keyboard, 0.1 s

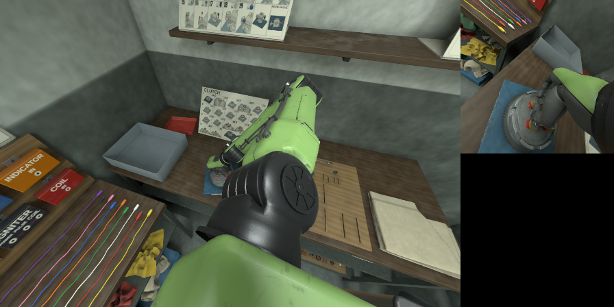R -64 674 397, 9 100 3, -95 8 29, 5, tips 17 33 106, 18 62 108, 7 43 74, -10 40 66. Base. Head -66 52. Camera 767, 0 79 61, 100 0 0

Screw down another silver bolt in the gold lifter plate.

> x3 thumb 0 4 0 index -1 -4 0
